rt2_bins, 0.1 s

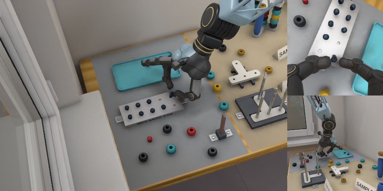R 656 298 819, -4 50 -87, 90 40 19, 15, tips 0 -20 158, 30 125 157, 0 18 160, -30 125 156. Base. Camera -47 462 1715, 62 -6 -78, -19 -98 -8

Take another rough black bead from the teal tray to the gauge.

0 128 129 128 128 128 119 230 128 128 128 128 128 128 128 128 128 128 128 128 128 128 128
